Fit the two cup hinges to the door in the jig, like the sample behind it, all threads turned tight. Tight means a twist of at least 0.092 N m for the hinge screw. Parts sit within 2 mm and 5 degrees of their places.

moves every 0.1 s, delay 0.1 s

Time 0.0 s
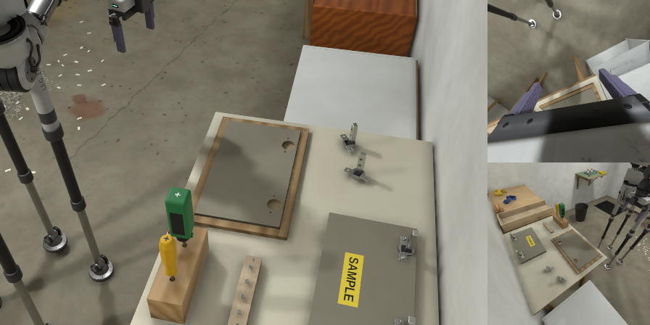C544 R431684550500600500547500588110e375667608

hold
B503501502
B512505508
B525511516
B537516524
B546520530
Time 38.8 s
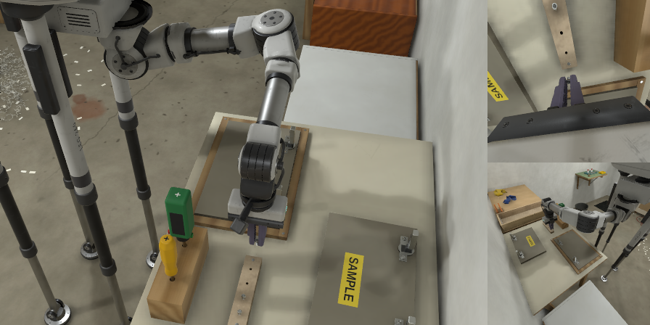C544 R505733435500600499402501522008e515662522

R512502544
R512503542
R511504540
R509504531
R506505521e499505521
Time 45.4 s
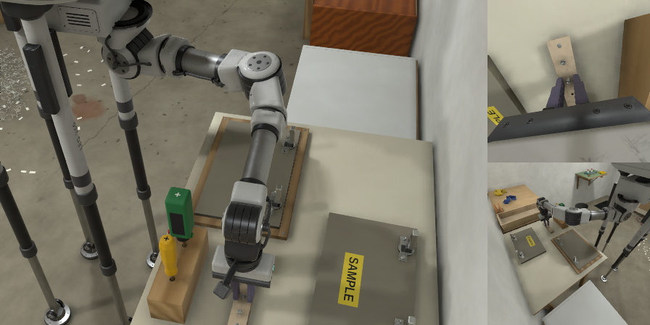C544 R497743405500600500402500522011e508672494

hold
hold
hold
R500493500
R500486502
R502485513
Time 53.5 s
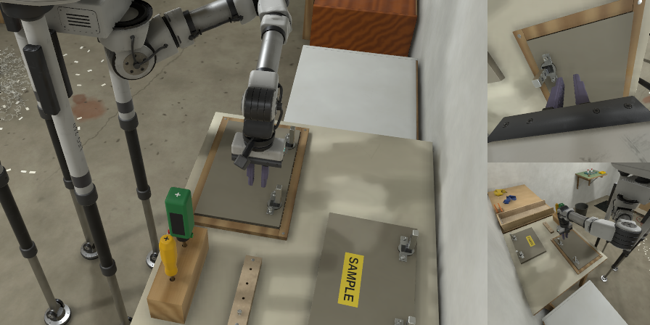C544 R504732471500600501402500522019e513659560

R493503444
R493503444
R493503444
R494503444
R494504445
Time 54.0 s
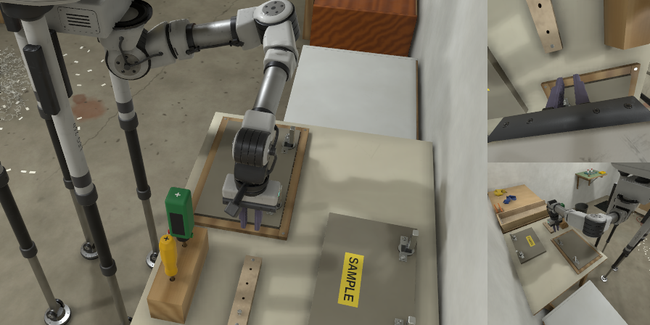C544 R500734441500600500402500522019e516662529

R494504445
R494504444
R494505444
R494506447
R496507456
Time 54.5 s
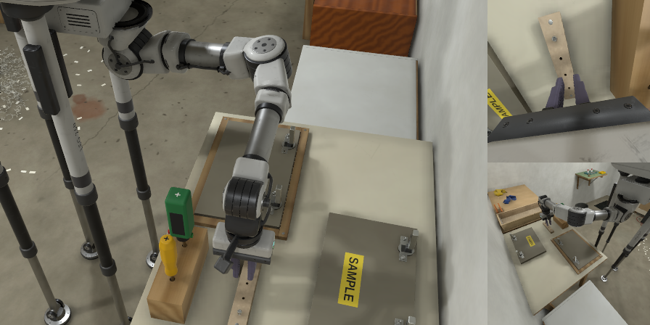C544 R496736411500600501402500522019e510668500

R497509467
R499512482
R500514494
R501509500
hold
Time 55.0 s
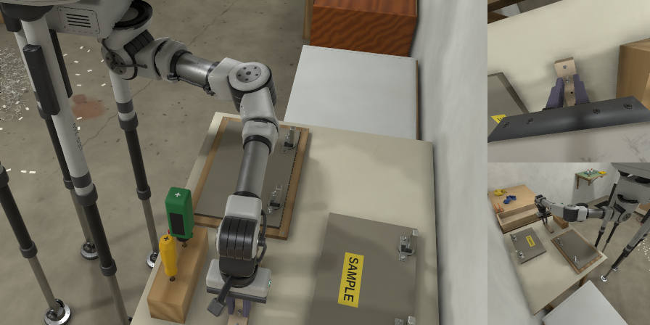C544 R495742396500600500402500522019e502673486

hold
hold
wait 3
R501500500
R501500500500500500481
hold
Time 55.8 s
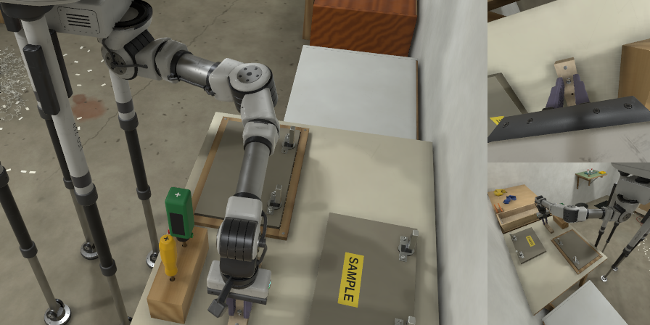C544 R495743396500600500402500522019e503673486

hold
hold
hold
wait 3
R500493500
R500487502
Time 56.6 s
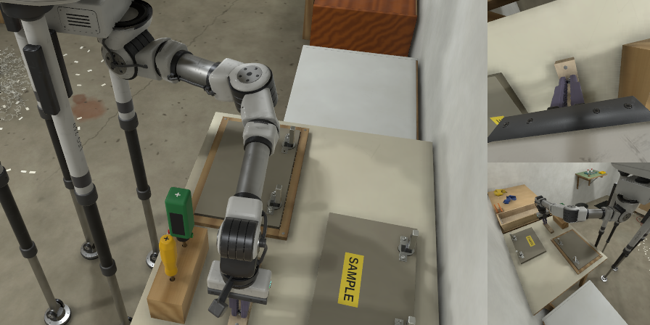C544 R495743396500600500402500522008e503673486

R502487513
R504490526
R507493539
R508493549
R508494555
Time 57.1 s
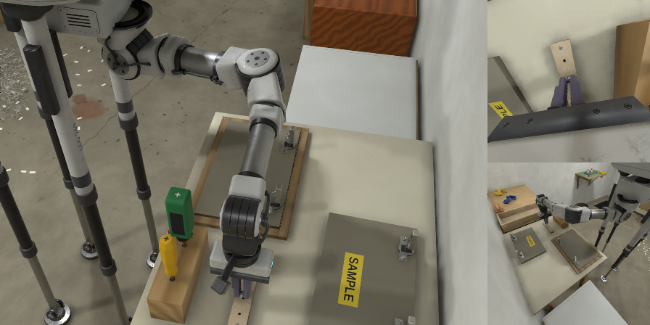C544 R497737406501600499402501522008e508669496

R509495556
R509496556
R509496556
R509495556
R509495557
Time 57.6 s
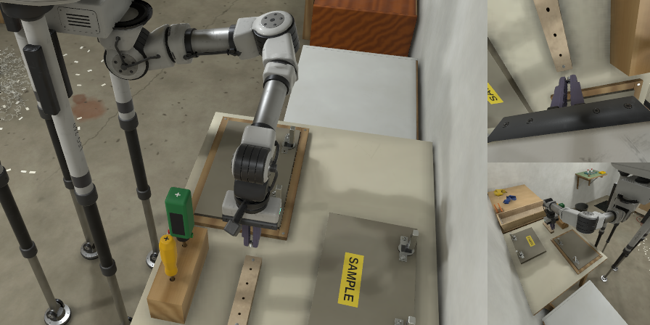C544 R502734436500600499402501522008e516663525

R509496557
R509497556e495498556
R511498555
R513498555
R516500555
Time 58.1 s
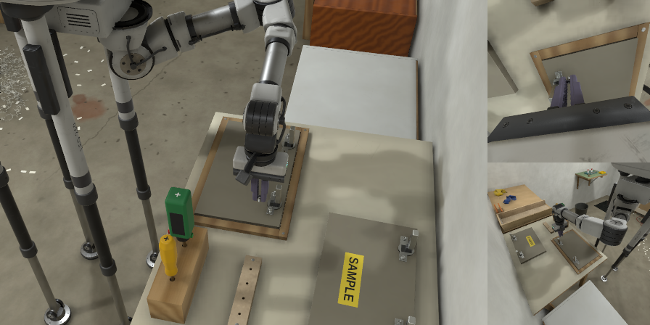C544 R507732466500600499402500522008e514660555

R518502554
R519503553
R519503553
R519503551
R518504547
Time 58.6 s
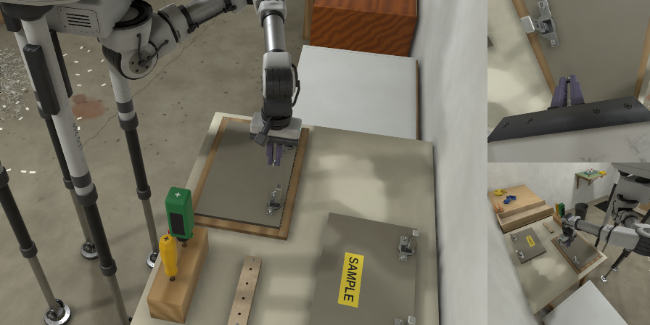C544 R516733495500600500402500522008e503661584

R514505537
R510505526
R506505516
R503505509
hold
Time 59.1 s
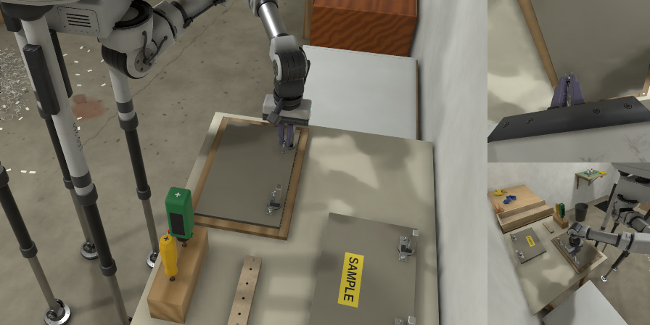C544 R523736512500600500402500522008e494663597

hold
hold
R501500500
hold
R500500500
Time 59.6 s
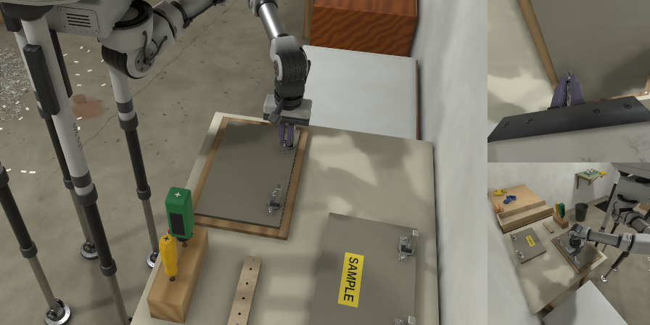C544 R524736513500600500402500522008e493663598

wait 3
R500504500
R500509499
R500510499
R500508500
R499505501
